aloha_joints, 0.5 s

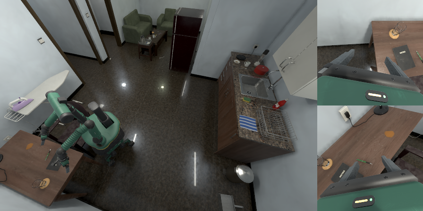R joints 30 -7 23 125 -5 20 13, 518 -264 976, 64 -15 -75, -26 -97 -3, 81. L joints 5 -18 -3 119 -1 49 1, 437 249 1028, 49 6 -87, 13 -99 0, 110. Torso joints 476. Base. Camera -98 1046 2339, -42 -38 -82, -68 74 0
[0.079, -0.308, -0.046, 2.080, -0.021, 0.848, 0.018, 1.00, 0.527, -0.120, 0.401, 2.176, -0.090, 0.358, 0.233, 0.74, 0.476, 0.000, 0.000, 0.000]

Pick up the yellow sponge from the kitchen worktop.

[0.079, -0.309, -0.046, 2.080, -0.021, 0.848, 0.018, 1.00, 0.584, -0.197, 0.159, 2.054, 0.037, 0.641, 0.020, 0.74, 0.476, 0.000, 0.000, 0.000]
